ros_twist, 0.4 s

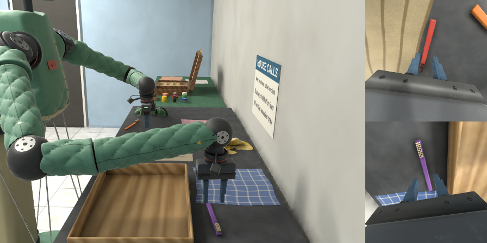R 820 -581 923, 0 0 -100, -99 -11 0, 39. L 536 177 910, 0 0 -100, -4 100 0, 30. Base. Camera 720 -1458 1431, 0 96 -29, 100 0 2

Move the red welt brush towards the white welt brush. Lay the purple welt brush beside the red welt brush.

right_twist: {linear: {x: 0.002, y: -0.004, z: -0.108}, angular: {x: 0.00, y: 0.01, z: 0.00}}
right_gripper: {position: 0.035}
left_twist: {linear: {x: 0.002, y: -0.006, z: -0.083}, angular: {x: -0.01, y: -0.01, z: 0.03}}
left_gripper: {position: 0.028}
cmd_vel: {linear: {x: 0.000, y: 0.000}, angular: {z: 0.000}}
